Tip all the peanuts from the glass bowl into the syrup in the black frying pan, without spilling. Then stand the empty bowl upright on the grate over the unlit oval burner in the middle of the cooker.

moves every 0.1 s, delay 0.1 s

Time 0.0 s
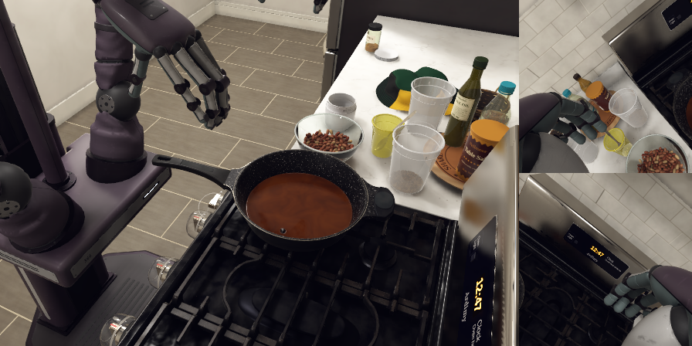C540 R473575379500600500591500459114t515476637i521609641m504609641r487610636l472611618e370568398 L519586503500600500409500541114t515524637i521391641m504391640r487390636l472389618e415569536

R498499500 L499499500
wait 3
R499499500e500499505
Re500498507
R501500502500499499500t500506502i500493500m500493500r500493500l501495503
R507504508500496498500t500511502i500488500m500488500r500488500l501490502
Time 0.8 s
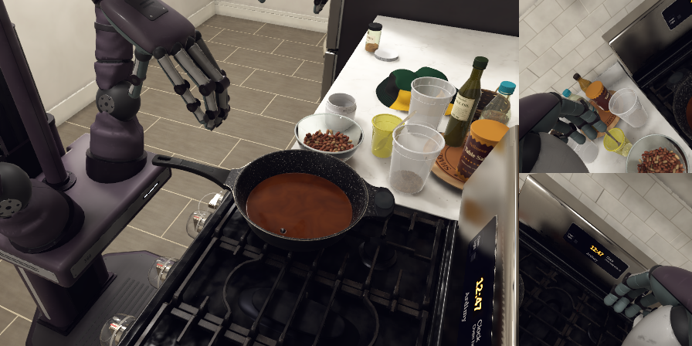C540 R473575378500600500591500459114t515476637i521609641m504609641r487610636l472611618e370568399 L519586503500600500409500541114t515524637i521391641m504391640r487390636l472389618e415569536

R517509514499492496500i500488500m500488500r500488500l500490502
R529515524499487494500t500513500i500488500m500488500r500488500l500489500
R539520532499483492500t500512500i500488500m500488500r500488500l500489500
R545524538499481490500t500512500i500488500m500488500r500488500l500489500
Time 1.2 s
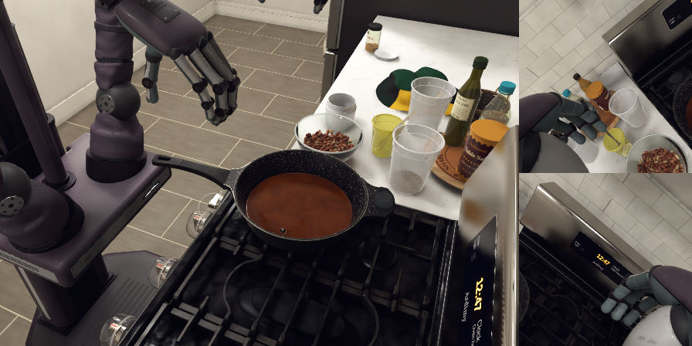C540 R478577382503600500594497466090t515489640i521594641m504595641r488595636l472598621e371567400 L519586503500600500409500541114t515524637i521391641m504391640r487390636l472389618e415569536

R547527541499480489500t500512500i500488500m500488500r500488500l500489500
R546531543499479489500t500512500i500488500m500488500r500488500l500489500 L498499500
R543534545500479490500t500510500i500489500m500488500r500488500l500489500
R539537546500480491500t500507500i500495500m500495500r500495500l500496500
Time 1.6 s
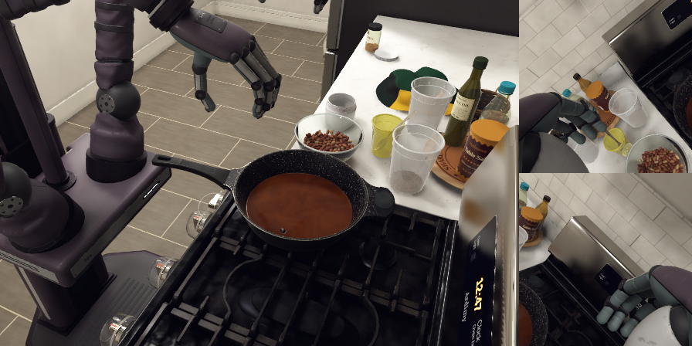C540 R494586395514599500598486488057t515506640i521578641m504578641r488579636l473582621e374567402 L519586503500600500409500541114t515524637i521391641m504391640r487390636l472389618e415569536

R536539548500481491500t500502500i500499500m500499500r500497500l500495500e515500512
R532542548500483491500t500502500i500495499m500497499
R529544549500484491500t500499500i500498500m500498500
R526545549501485491500t500501500r500499500
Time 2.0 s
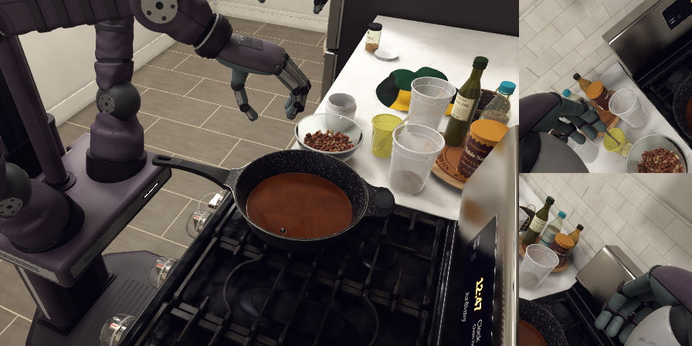C540 R508599410523597503597477510045t515512640i521571640m504572640r488572636l473574621e379567406 L519586503500600500409500541114t515524637i521391641m504391640r487390636l472389618e415569536

R524546550501485490500t500510499i500495499m500497500
R521546551501487490500t500501500i500499500m500499500
R518547552501488489500i500502500m500501500
R515547553501490488500t500496500
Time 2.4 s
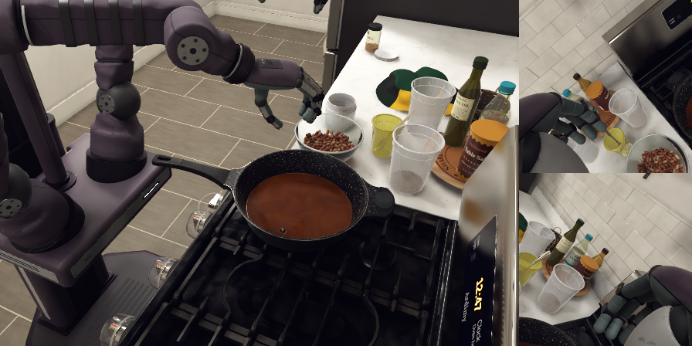C540 R517614427531595508591468525035t515518639i521567640m504569640r488571636l473573621e385568409 L519586503500600500409500541114t515524637i521391641m504391640r487390636l472389618e415569536

R512547553501492487500m500501500
R509547555501494486500
R505545557501497484500
R500542561500499483500
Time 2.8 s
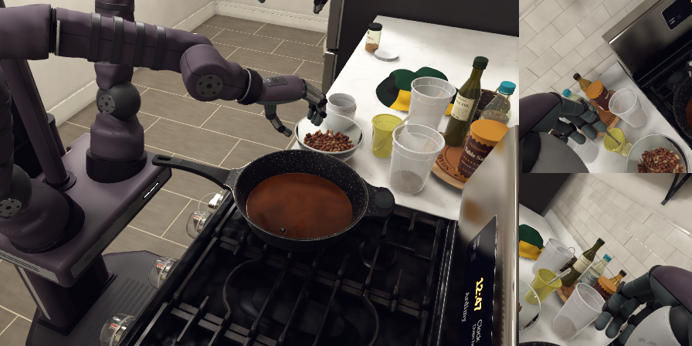C540 R523629445543589512583455534042t515514639i521571640m504571640r488571636l473573621e390568414 L519586503500600500409500541114t515524637i521391641m504391640r487390636l472389618e415569536

R495536564500502482500e506506566
R488527566500505481500
R482519567501507480500
R476510567502509481500
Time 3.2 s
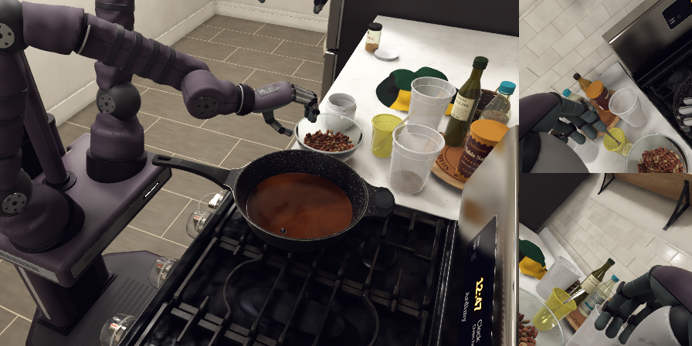C540 R523641466559580512573440533042t515514639i521571640m504571640r488571636l473573621e393570433 L519586503500600500409500541114t515524637i521391641m504391640r487390636l472389618e415569536

R475508564503509482500
R484519551503508486500
R496532536502506491500
R506539520502503495500
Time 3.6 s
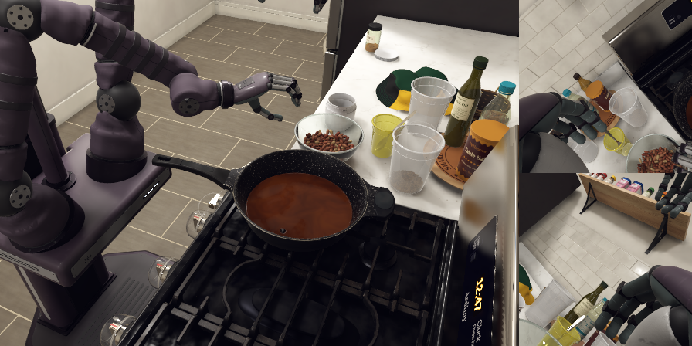C540 R518645487575565508562426525042t515514639i521571640m504571640r488571636l473573621e388576457 L518586503500600500409500541114t515524637i521391641m504391640r487390636l472389618e415570536

R509535510501501498500
R507523503
hold
hold
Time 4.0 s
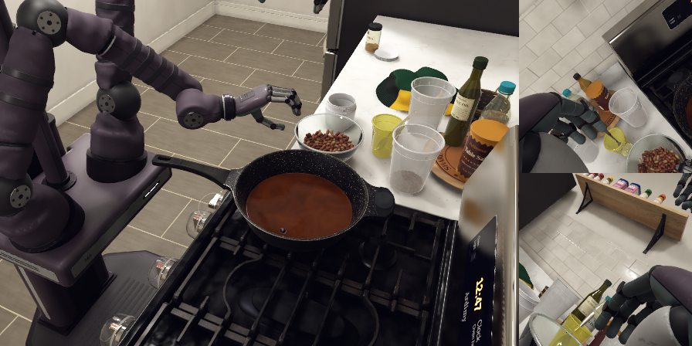C540 R520656492578562507560423523042t515514639i521571640m504571640r488571636l473573621e394584467 L519586503500600500409500541114t515524637i521391641m504391640r487390636l472389618e415570536

hold
R499500499
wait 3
R498498498
hold
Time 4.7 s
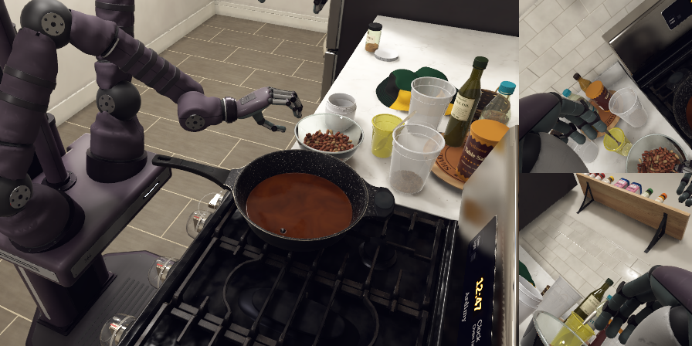C540 R521657492578562507560423523042t515514639i521571640m504571640r488571636l473573621e395584467 L518586503500600500409500541114t515524637i521391641m504391640r487390636l472389618e415570536

hold
hold
R499500500
R502507500
R505515500
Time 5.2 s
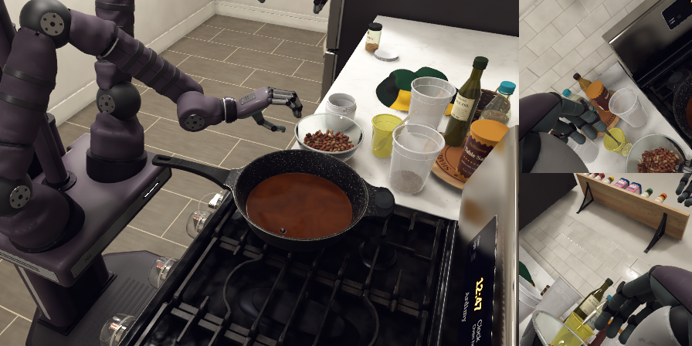C540 R520657492578562507560423523042t515514639i521571640m504571640r488571636l473573621e395584467 L518586503500600500409500541114t515524637i521391641m504391640r487390636l472389618e415570536

R509523499
R511526499t500505500i500496500m500495500r500495500l500495500e518519514
R511529499e520521514
R511528500t500505500i500496500m500495500r500495500l500495500
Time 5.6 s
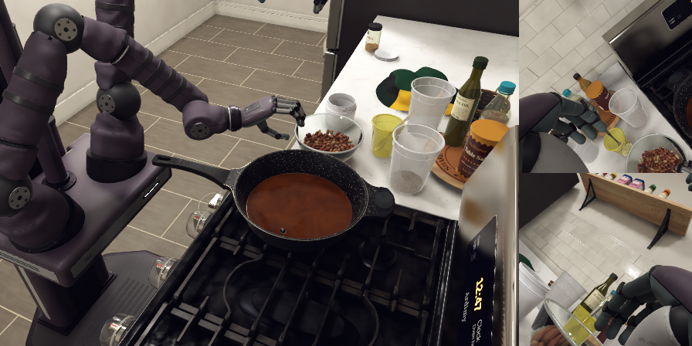C540 R524665491578562507560423523037t515516639i521568640m504568641r488568636l473571621e399588470 L519586503500600500409500541114t515524637i521391641m504391640r487390636l472389618e415570536

R510525500t500499500i500501500m500499500r500497500
R508521499t500506499i500497499m500498499
R505513500t500502500i500497500m500498500
Rt500507499i500496499m500498499
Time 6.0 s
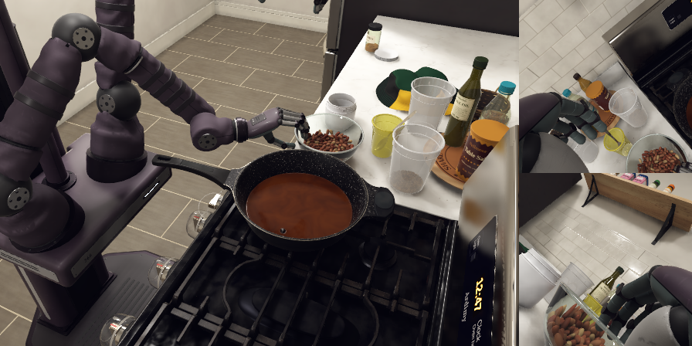C540 R527673492578562507560423523029t515521639i521565640m504564640r488564636l473567621e405594473 L519586503500600500409500541114t515524637i521391641m504391640r487390636l472389618e415569536

Rt500499501i500499501m500500501
Rt500505500i500498500m500499500r500495500l500495500
Rt500502501i500497501m500496501l500494500
Rt500504500i500496500m500495500r500495500l500494500
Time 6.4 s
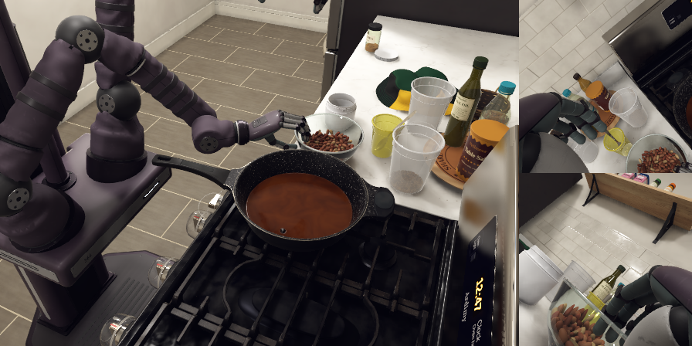C540 R528674492578562507560423523023t515524639i521562640m504563640r488561636l473564621e407595474 L519586503500600500409500541114t515524637i521391641m504391640r487390636l472389618e415569536

Rt500504500i500496500m500495500r500495500l500499499
Rt500504500i500495500m500495500r500495500l500500499
Rt500504500i500496500m500495500r500495500
Rt500504500i500495500m500495500r500495500
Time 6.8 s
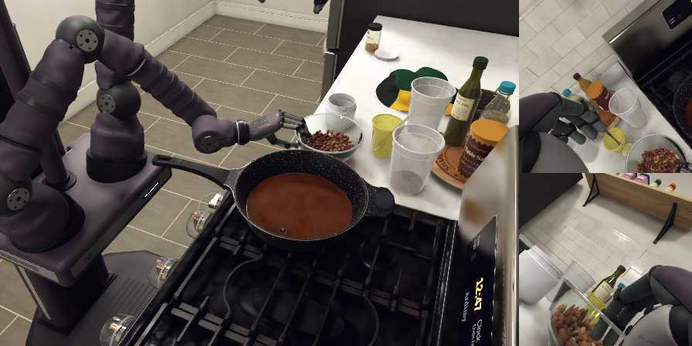C540 R528674492578562507560423523012t516529640i521557641m504556641r488555636l473563621e407595474 L519586503500600500409500541114t515524637i521391641m504391640r487390636l472389618e415569536

R498499499t499504500i500495500m500495500r500495500
Rt499504500i500495500m500495500r500495500
Rt500499500i500500499m500495500r500500499
Rt500505498i500497498m500499499r500498499
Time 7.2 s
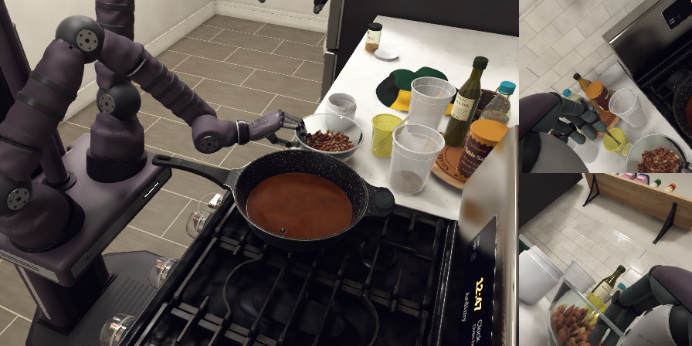C540 R528674492578562507560423523004t515532640i521553641m504550641r487551637l472563621e407595474 L519586503500600500409500541114t515524637i521391641m504391640r487390636l472389618e415569536

Rt501517494i499491496m500497497r501496498
Rt503527490i498485494m500494496l500499500
Rt503529488i498483493m500493496r501495498l500498500
Rt503527489
Rm501493496r501494497l500497499
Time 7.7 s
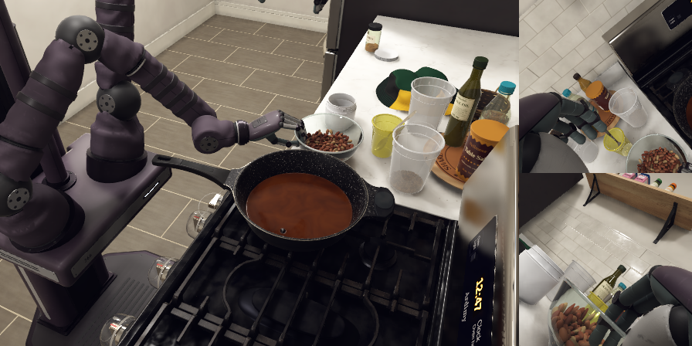C540 R528674492578563507560423523000t516535639i520552640m504549640r488551636l472563621e407595474 L519586503500600500409500541114t515524637i521391641m504391640r487390636l472389618e415569536

hold
hold
hold
hold
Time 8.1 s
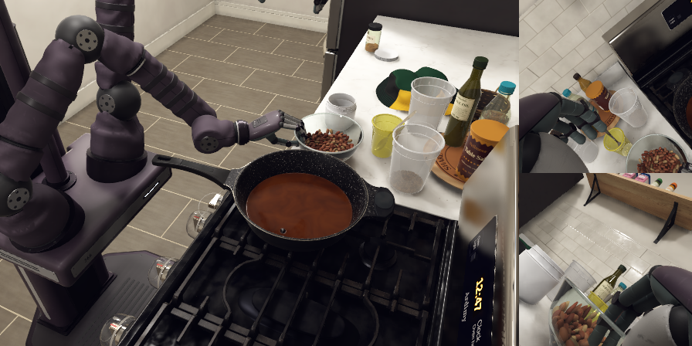C540 R528674492578563507560423523000t516535639i521551641m504549640r488551636l472562620e407595474 L519586503500600500409500541114t515524637i521391641m504391640r487390636l472389618e415569536

hold
R498497499
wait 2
R499498499
hold
Rt501527489m500493497r500496498l501498500
R499496499
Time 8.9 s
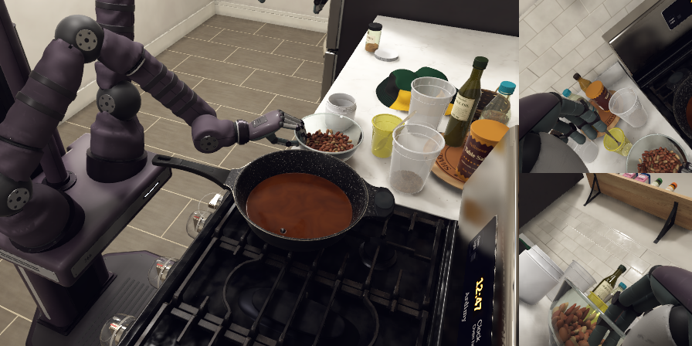C540 R528674492577563507560423523000t516535639i521551641m504548640r488551636l472562620e407595473 L519586503500600500409500541114t515524637i521391641m504391640r487390636l472389618e415569536

R498492499
R498484499
R498475500
R499466500
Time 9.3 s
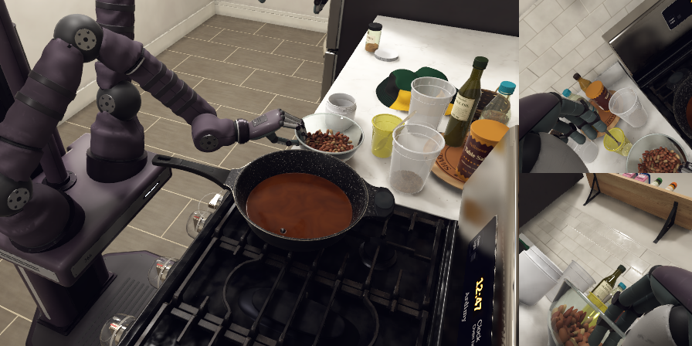C540 R528673491577563507560424523000t516535639i521552641m504548640r487551636l473562621e406594473 L519586503500600500409500541114t515524637i521391641m504391640r487390636l472389618e415569536

R499458500
R498453500
R498451500500500497500
R498455500
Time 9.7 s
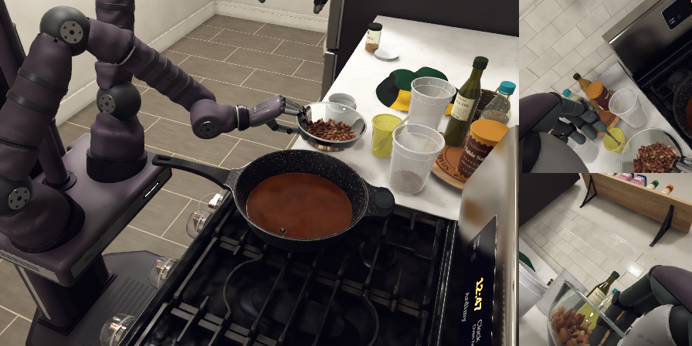C540 R528662491577563507561424523000t516535639i521552641m504548640r487551636l473562621e401588469 L519586503500600500409500541114t515524637i521391641m504391640r487390636l472389618e415569536

R498463500e485489494
R498473499e489494497
R498484500
hold
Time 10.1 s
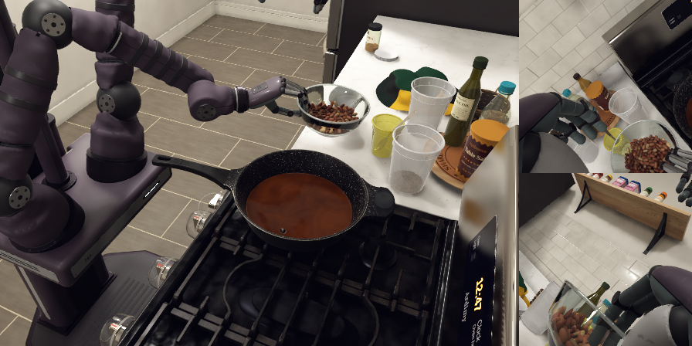C540 R528649492578563507560423523000t516535639i521552641m504548640r487551636l473562621e396583466 L519586503500600500409500541114t515524637i521391641m504391640r487390636l472389618e415569536

hold
hold
hold
R497490496504501499500
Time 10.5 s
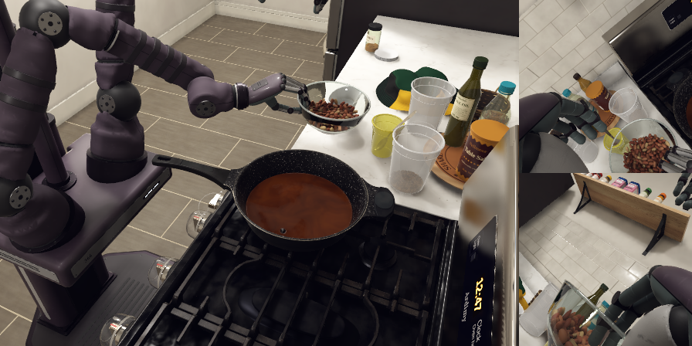C540 R528648492578563507560423523000t516535639i521552641m504548640r487551636l473562621e395583465 L519586503500600500409500541114t515524637i521391641m504391640r487390636l472389618e415570536

R495482492508501501500
R493473487513502504500t500527489m501494497r501495498l499497499
R492471483516502506500
R491473481518503508500
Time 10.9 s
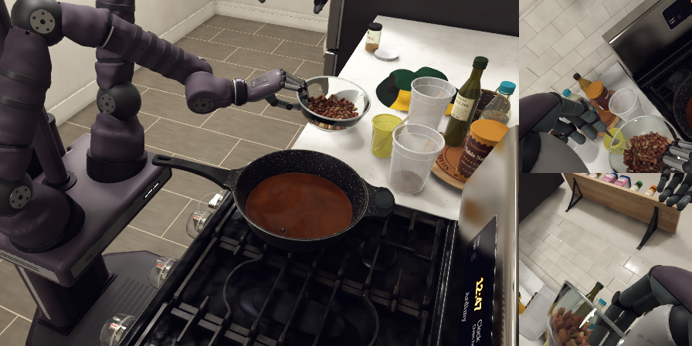C540 R526643489575565512563424515000t516535639i521552641m504548640r487550636l472562621e394580462 L519586503500600500409500541114t515524637i521391641m504391640r487390636l472389618e415570536

R491477480519504509500
R491480480520504510500
R491482479520505510500
R491483479520505509500i499482491l501499500
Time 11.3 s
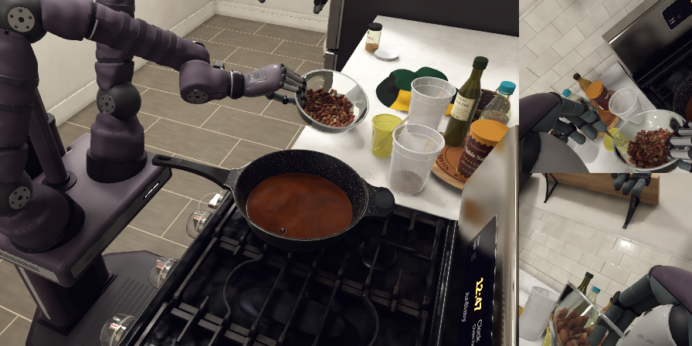C540 R524636484568569523572431496000t516535639i521552641m505548640r488549636l472561620e391574452 L519586503500600500409500541114t515524637i521391641m504391640r487390636l472389618e415570536

R491484479520505509500
R490484479520506508500
R490484479521506508500
R490484479521507508500
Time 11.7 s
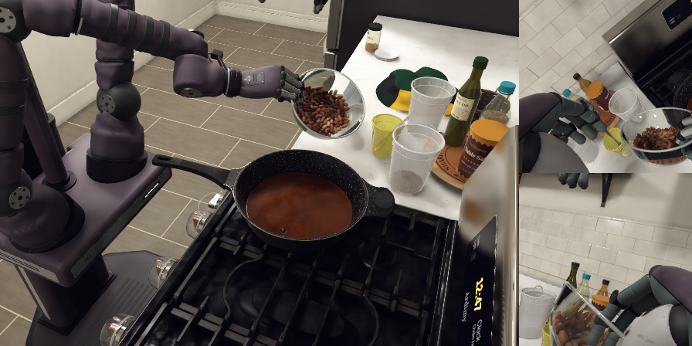C540 R521632477562570535578443476000t516534639i523552641m505547640r488549636l473561620e387571444 L519586503500600500409500541114t515524637i521391641m504391640r487390636l472389618e415570536

R490485479521507507500
R490486479520508507500
R489487479520508507500r500498499
R489487480520508506500e479507536
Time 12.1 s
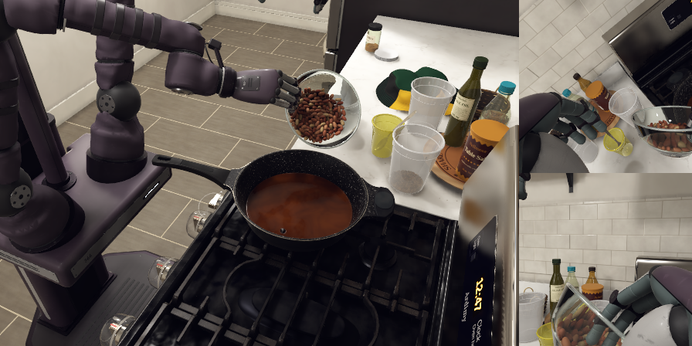C540 R518628471559566546580458457000t516535639i523552641m505547640r488548635l473560620e383569441 L519586503500600500409500541114t515524637i521391641m504391640r487390636l472389618e415570536

R489487481521508505500e480510542
R490484482521508504500e482508533
R490481482522509502500t499527489i496480490r500499500l500499500e485503516
R490487483518508502500m500496498r500498499e489500502
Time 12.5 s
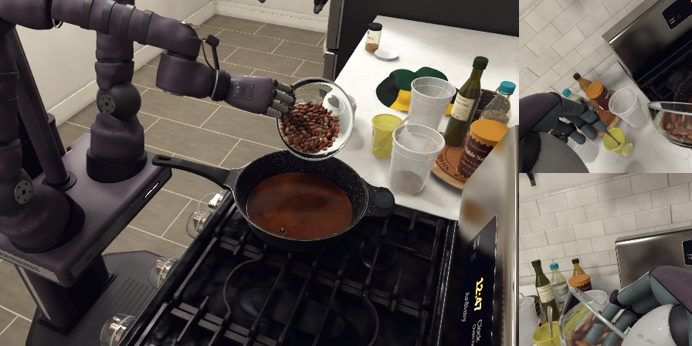C540 R515625465559559556578476442000t517536639i523553642m505547640r488547635l473560620e377571451 L519586503500600500409500541114t515524637i521391641m504391640r487390636l472389618e415570536

R492493485514507502500e492498498
R494495490509504501500e495499497
Re498499497
Rt498525489i496478488r500499500l500499500e499499496
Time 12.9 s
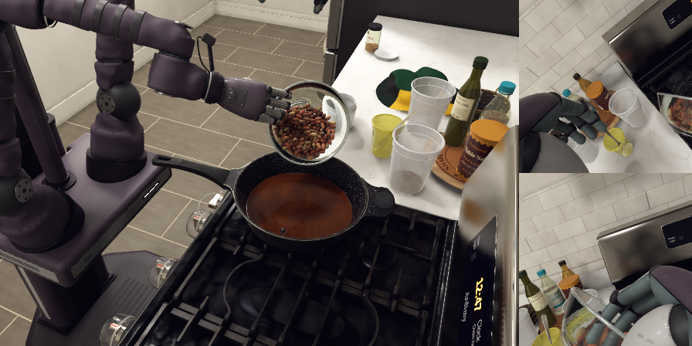C540 R513623461561552560574489434000t517536639i523553642m505546640r488546634l473559620e374571453 L519586503500600500409500541114t515524637i521391641m504391640r487390636l472389618e415569536

Re500499496
Ri495480489m500497498e500498496
R499496501i492481490r501497499e500498496
Ri493480489r501495498
